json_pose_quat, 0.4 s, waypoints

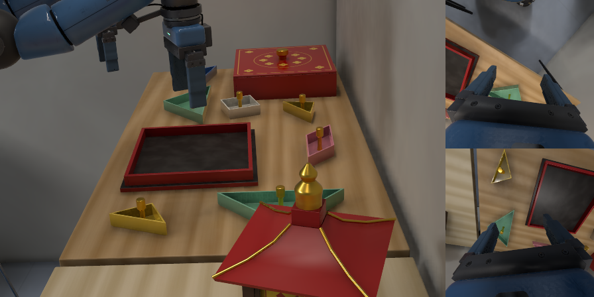R 580 -284 223, 0 0 -100, 0 100 0, 94. L 523 226 162, 0 0 -100, 0 100 0, 94. Base. Camera 297 -1300 573, 29 87 -40, 94 -34 -7
{"right": {"position": [0.580, -0.284, 0.223], "rotation": [0.000, 0.000, -1.000, 0.000], "gripper": 0.094}, "left": {"position": [0.523, 0.226, 0.162], "rotation": [0.000, 0.000, -1.000, 0.000], "gripper": 0.094}, "base": [0.000, 0.000, 0.000]}

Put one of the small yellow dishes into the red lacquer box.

{"right": {"position": [0.482, -0.318, 0.112], "rotation": [0.001, 0.204, -0.979, -0.001], "gripper": 0.078}}
